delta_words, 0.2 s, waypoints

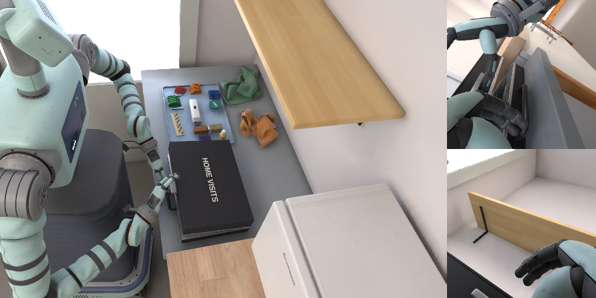R -53 947 566, 59 33 74, 21 -95 25, 50, tips 13 8 104, 18 70 106, 4 71 105. L -101 1039 642, 31 94 -13, -47 26 85, 51, tips 13 -8 105, 18 -70 105, 3 -73 105. Base. Camera 1061, 9 79 60, 99 -12 0

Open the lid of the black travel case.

R right 9 up 21 away 1 tipnear 2 tipleft 1 close 3t501503500i500499500m500500500 L left 5 up 10 away 12 tipaway 1 tipleft 1 close 9t500496500i500504500m501505500 B500500500
